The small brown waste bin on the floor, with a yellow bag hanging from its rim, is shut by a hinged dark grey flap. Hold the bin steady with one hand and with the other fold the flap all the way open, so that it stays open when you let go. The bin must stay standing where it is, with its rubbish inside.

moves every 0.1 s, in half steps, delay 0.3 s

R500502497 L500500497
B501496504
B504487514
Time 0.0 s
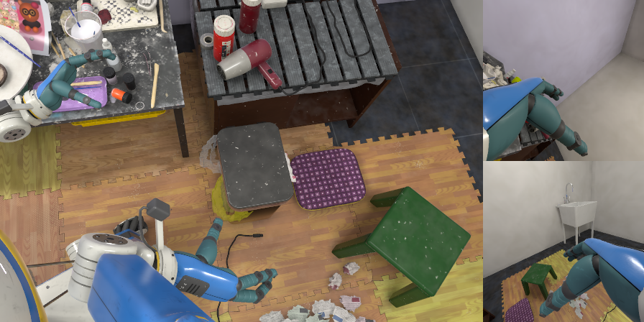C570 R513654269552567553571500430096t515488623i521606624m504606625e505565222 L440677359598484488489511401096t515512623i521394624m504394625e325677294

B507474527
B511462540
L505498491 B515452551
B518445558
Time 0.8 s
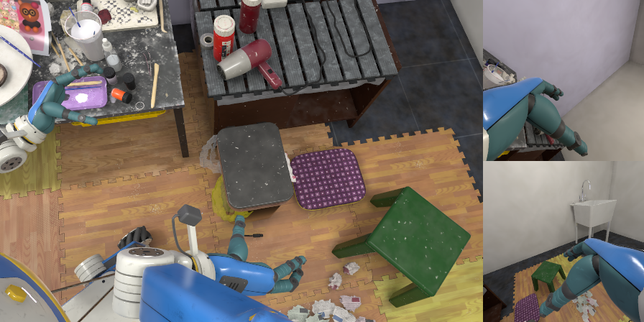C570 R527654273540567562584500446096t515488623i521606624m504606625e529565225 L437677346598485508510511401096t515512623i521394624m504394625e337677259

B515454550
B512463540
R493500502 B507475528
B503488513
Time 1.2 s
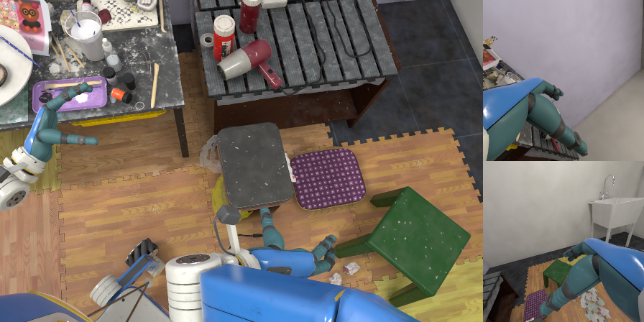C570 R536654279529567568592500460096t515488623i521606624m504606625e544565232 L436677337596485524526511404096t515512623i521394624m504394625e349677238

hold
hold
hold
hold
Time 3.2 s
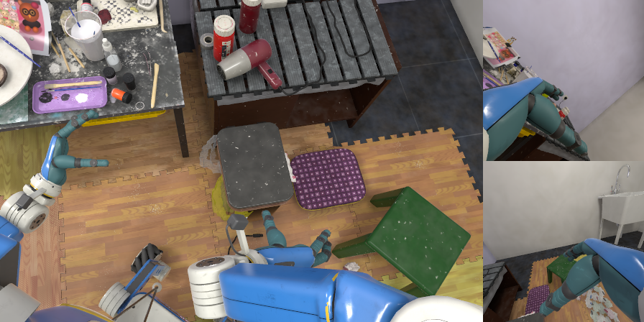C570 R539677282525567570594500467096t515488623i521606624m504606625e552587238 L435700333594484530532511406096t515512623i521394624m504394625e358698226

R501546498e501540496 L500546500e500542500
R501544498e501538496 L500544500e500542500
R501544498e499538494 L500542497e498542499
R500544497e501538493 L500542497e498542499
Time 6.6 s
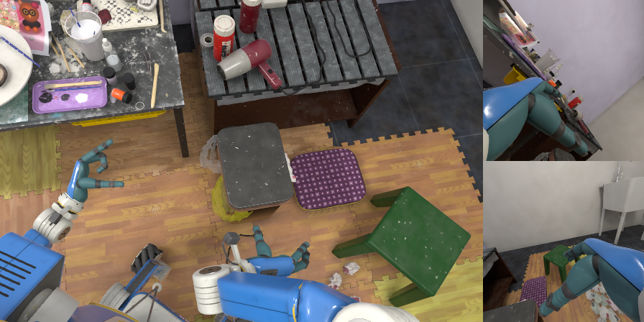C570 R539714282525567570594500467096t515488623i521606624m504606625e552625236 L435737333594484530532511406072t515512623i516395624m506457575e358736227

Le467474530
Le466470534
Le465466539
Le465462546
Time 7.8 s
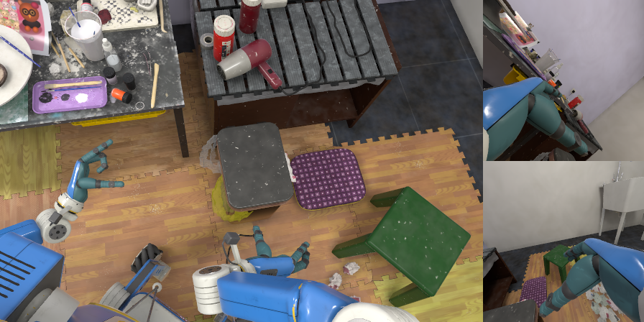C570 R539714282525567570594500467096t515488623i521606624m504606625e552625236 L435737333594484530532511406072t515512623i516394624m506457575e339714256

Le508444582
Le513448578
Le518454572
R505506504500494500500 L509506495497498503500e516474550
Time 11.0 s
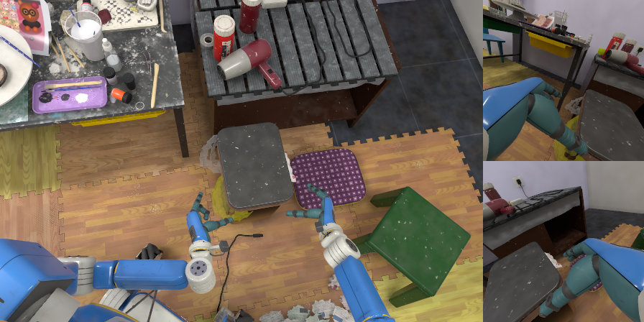C570 R569780321430558542561517578096t515488623i521606624m504606625e580697220 L505777313551558564579499438072t515512623i516394624m506457575e419760263

R508532499 L521512494495496503500
L508506496497498503500
R500504500
hold
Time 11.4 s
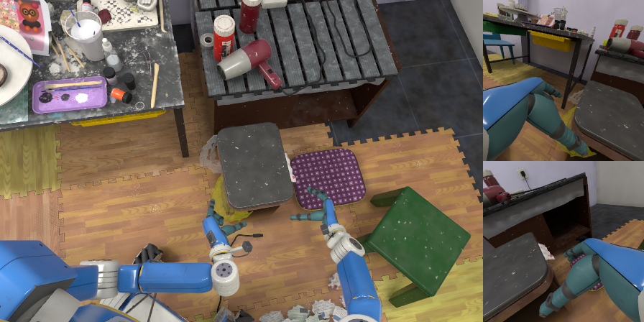C570 R572790322427558538556517581096t515488623i521606624m504606625e575703227 L512780311544564563582500443072t515512623i516394624m506457575e429759262

hold
hold
hold
R499502502 L496502502
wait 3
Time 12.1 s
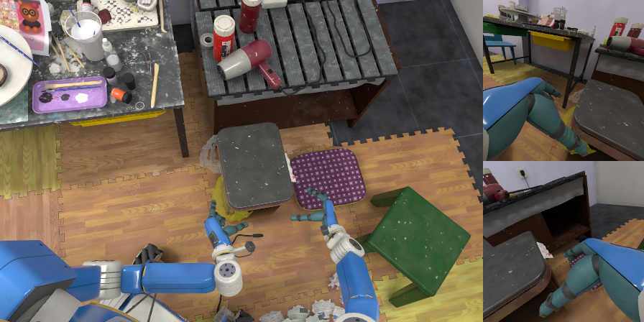C570 R572791322428558538556517581096t515488623i521606624m504606625e573705228 L512781310543565563582500443072t515512623i516394624m506457575e431758262

R484528510 L501518508
R469558519 L503534518
R458574525 L507542526
R459568528 L510538529
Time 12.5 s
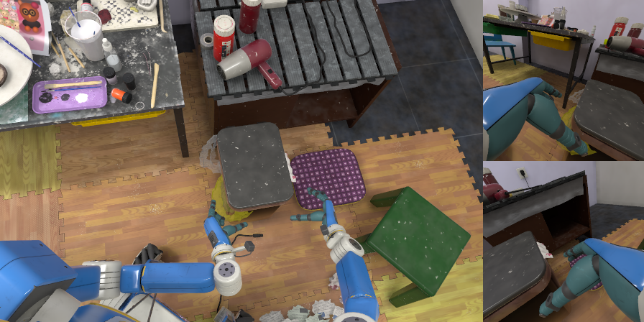C570 R572792322428558538556517581096t515488623i521606624m504606625e573705228 L512781311543564563582500443072t515512623i516394624m506457575e431758262

R456556528 L513532531e515492520
R457542527 L516524534e519490531
R465528523 L514516530e517490530
R472516521 L514508524
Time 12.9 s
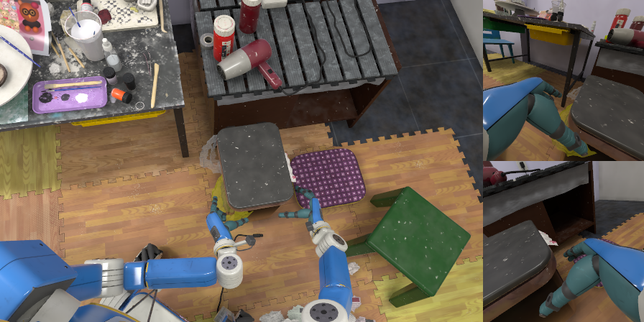C570 R564805327427557538556517581096t515488623i521606624m504606625e562718235 L514789316543565563582501443072t515512623i516394624m506457575e432758263

R484508513 L510504516
R489504507 L507502511
hold
hold
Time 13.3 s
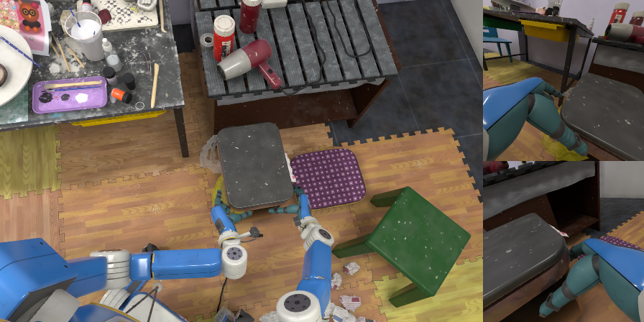C570 R557810332427558538556517581096t515488623i521606624m504606625e549727240 L517792322543564563582500443072t515512623i516394624m506457575e436756268

hold
Rt500505501i500495501m500494500 Lt500495501i500505501
R499502502t500512501i500488501m500488500 Lt500489501i500511501
Rt500512501i500486501m500488500 Lt500485501i500514501
Rt500512500i500501500m500488500 Lt500487500i500513500
R497502500t500499500m500488500 Lt500499500
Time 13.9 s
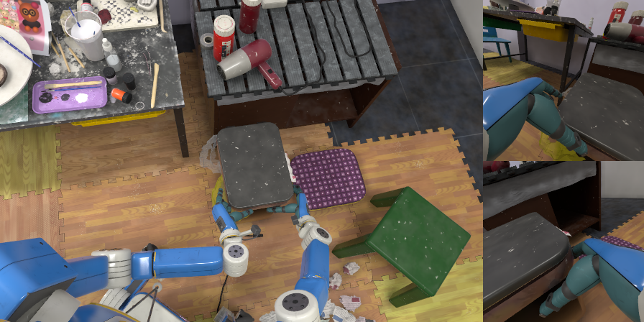C570 R556810332428558538556517581096t515491624i521602625m504603625e549727240 L517792323543565563582500443067t515509624i516398625m506457575e437756268

Rt501502501i500497501m500501500 Lt501496501i500503501m500500499
Rt501507501i500491501m500499500 Lt501493501i500505501m500500497
Rt501510501i500491501 Li500504501
Rm500498500 Lt501491501i500507500m500500497
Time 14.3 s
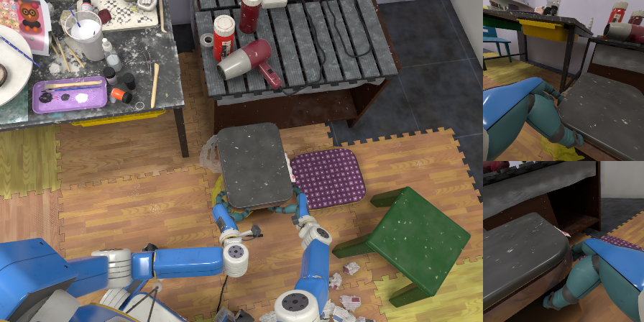C570 R557810332428558538556517581084t514497624i521600625m504592625e549727240 L517792323543565563582500443054t514502624i515410625m506457574e437756268

Rt501507501m500497500 Lm500500497
Lm500500497
Lm500500497
hold
Lm500500497
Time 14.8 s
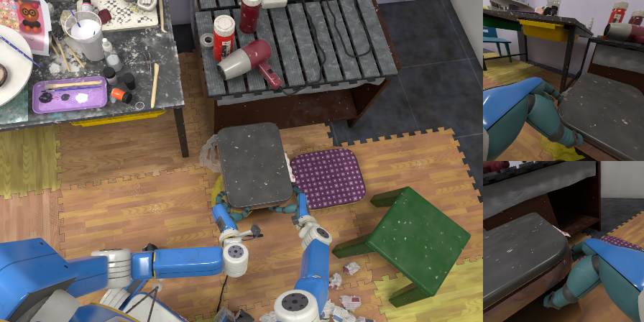C570 R557810332428558538556517581080t514500625i521598625m504592625e549727240 L517792323543565563582501443052t514500624i515410625m506456570e437756268

L500496500500500497500i501507501m500499498
L499486502497500495500
L499470504495500491500
L498454506492500488500m500500501
L497438510488498483500e490500510
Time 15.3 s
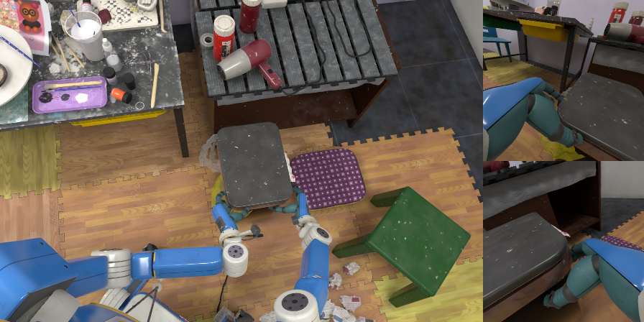C570 R557810332428558538556517581080t514500625i521598625m504592625e549727240 L517791323544564563582499443051t514499625i515410625m506456566e436756268

L496424517485496480500e491498514
L495416525485496477500e499496514
L493414531485494477500e506494515
L492416538482492478500
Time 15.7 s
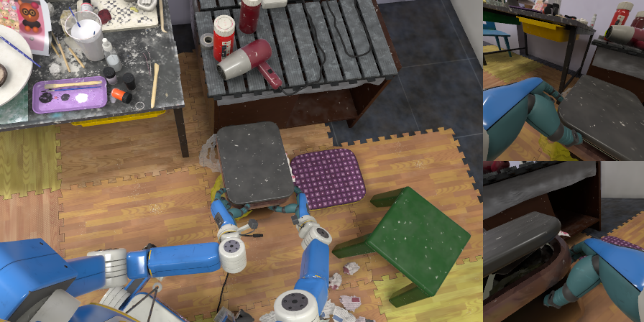C570 R557810332428558538556517581079t514501625i521598625m504591625e549727240 L517781324549564559582488445051t513498625i515410626m506456567e433756269

L490418544482492478500
L489422551482490478500
Rt500504500 L490428554484488479500
L489430561482488480500e536476538
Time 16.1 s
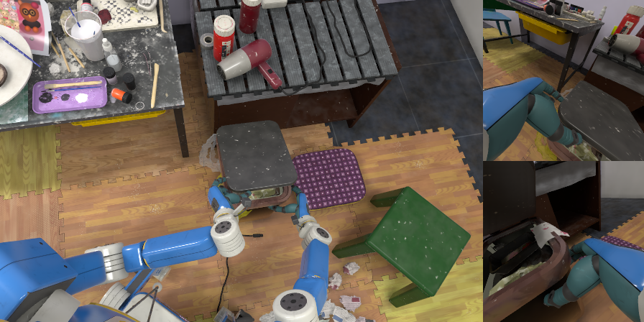C570 R557810332428558538556517581078t514501625i521598625m504591625e548727240 L516766329556563554581471450051t513498625i515410626m506456567e434755271

Ri500493501 L488436565481486482500e534470554
Rt501503500 L487442569483486483500e534464556
L486446574483484483500e538462552
Ri500494501 L486452577481482485500e537458549
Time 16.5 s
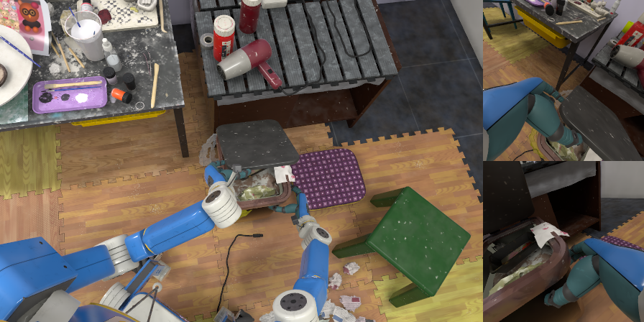C570 R556810332428558538556517581077t514502625i521597625m504591625e549727240 L514750339561561551579454460051t513499625i515410626m506456567e440752276

L485458581480482486500
L485464584482482488500
Rt501505501i500493501m500497500 L484472585482480488500e542446543
L483478587480480489500e544442541
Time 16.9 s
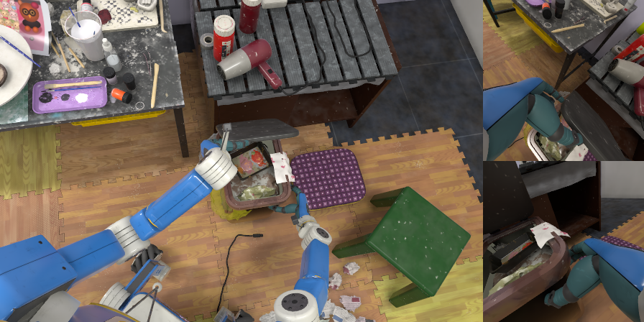C570 R556810332428558538556517581077t514502625i521597625m504591625e549727240 L511737356563560550576439478051t514499625i515411626m506456567e449743289

L483484590481480492500e540436546
Rt501504500 L484490585481482495500e537432543
L485496575483482496500e537434533
L487502559485486496500e532442524
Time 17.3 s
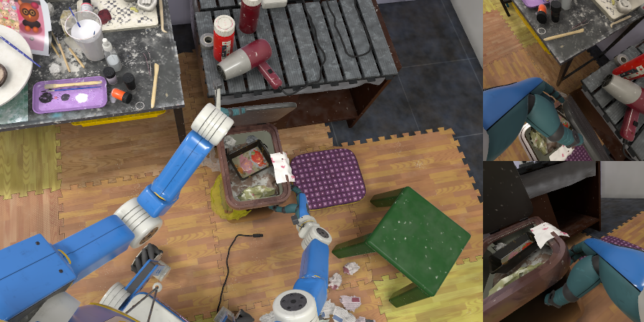C570 R557810332428558538556517581076t514502625i521596625m504590625e549727240 L508730373561561550572431496051t515500624i515413626m506456567e456731297

L490506546488488498500t500491501i500502500e526450519
L492508535493492499500e520460514
L492508525494494501500e514470511
L496508515e509480508
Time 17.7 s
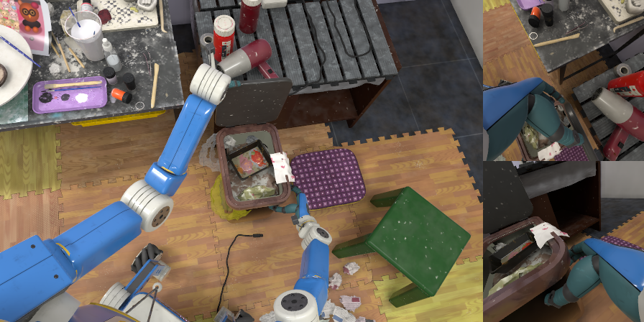C570 R557810332428558538556517581076t514502625i521596626m504590625e549727240 L505728386558565549570429510051t515500624i515414626m506456567e462722302

L498508506497498500500t499491500
hold
hold
hold
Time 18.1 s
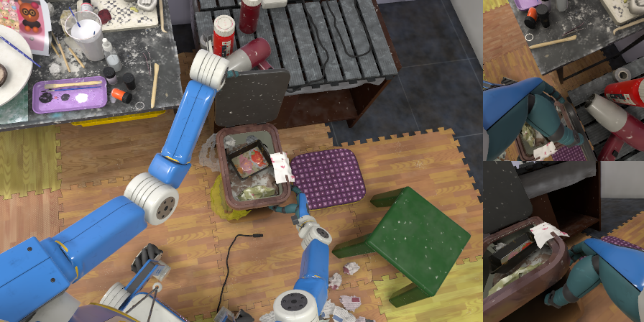C570 R557810332428558538556517581075t514502625i521596626m504589625e549727240 L504728392557566549569429516050t515500625i515414626m506456567e465716304

R501502498t501504500i500496500m500499500 L496506499t500493501
R505502497t500501500i500499500m500499500 L493502499t500498500i500501500
R513498490t500499500i500501500m500501500 L484492494503502503500t500501500i500499500
R524494483t500496500i500504500m500504500 L473480488507504504500t500504500i500496500
R539480475t500492500i500507500m500510500 L470468473516510506500t500506500i500492500e482534490
R547466469t501487499i500508499m500516500 L472462459522516508500t500512499i500486499m500501504e476548482
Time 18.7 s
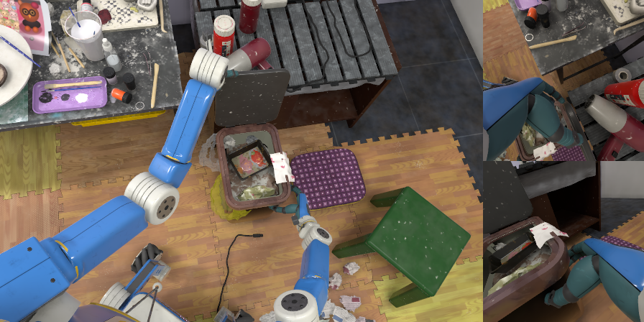C570 R557810332428558538556517581074t514503625i521595625m504589625e550726239 L504728392557566549569429516050t515500624i515414626m506456567e464716304

R550448468 L482466441526520509500i500487499m500501505e467558478
R544434469 L496474427526520509500t500505499i500490498m500500505e466558472
R540426471i500501500 L508484418528520510500m500500504e464558468
R533424475t500499500 L515492416528520510500e470552465
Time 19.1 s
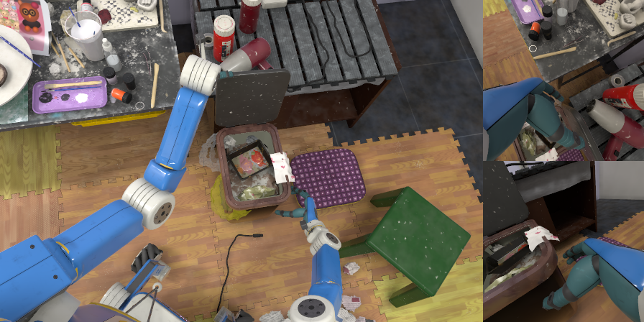C570 R564807327428558538556517581092t514494624i521603625m504599626e559721236 L499722387558563551572431505062t515507624i515405626m506456568e461723302

R527426480 L521498418526520509500e467546468
R522428482 L524502424525518508500i500499500e471540469
R518436484 L523504434522516508500
R515446489 L520504444519514505500
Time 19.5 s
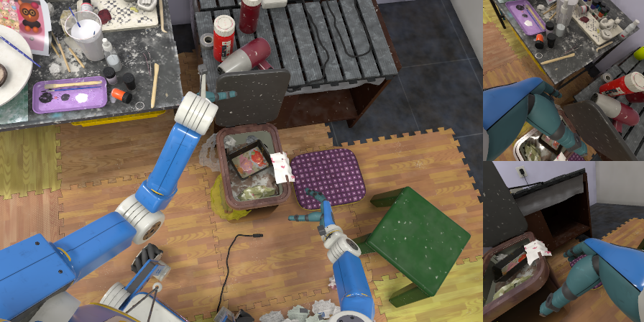C570 R573790321428558538556517581096t515488623i521604625m504606626e575702227 L500717369561556556576439478071t515512623i515395624m506457574e453738293

R509462492 L515504460513510503500
R505474497 L509504474506506502500
R501488498 L504504485
hold
